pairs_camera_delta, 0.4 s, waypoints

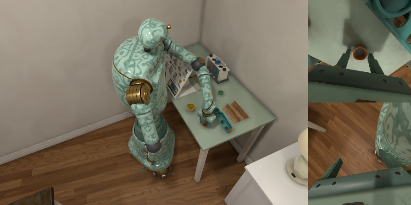R -66 482 1533, -33 58 74, 40 -63 67, 110. L 354 149 1372, 8 64 76, 71 50 -50, 52. Base. Camera 1956, -8 -64 -77

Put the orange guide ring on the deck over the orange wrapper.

R: position x=+0 y=+0 z=+0 | L: position x=+0 y=+0 z=+0 rotation rx=-0.2 ry=+0.0 rz=+0.0 grip=-21 | base forward=+0 left=+0 turn_left=+0.0
